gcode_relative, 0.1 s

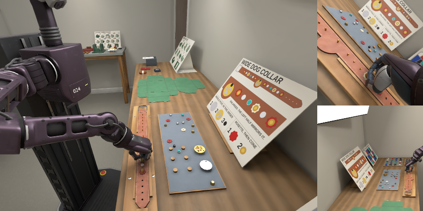R 458 -167 907, 1 1 -100, 86 52 1, 0, tips 13 34 89, 17 41 90, 6 38 53, -8 36 47, -18 35 43. Camera 642 -545 1339, -26 84 -48, 96 28 -4

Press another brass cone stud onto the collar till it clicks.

G91 G1 X0.3 Y-0.1 Z5.9
